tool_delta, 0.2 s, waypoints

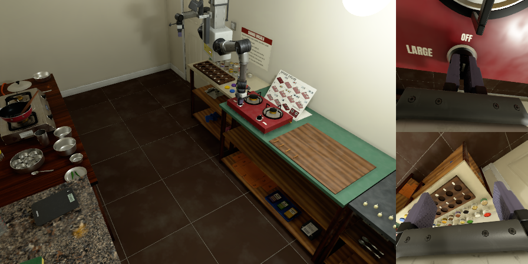R -207 1027 2964, 0 100 0, -7 0 100, 94. L 357 1283 1995, 1 100 1, 52 0 -85, 11. Base. Camera 2165, -1 63 78, 100 1 0

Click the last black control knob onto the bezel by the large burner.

R500500500 L500500500500500500540 B500500500
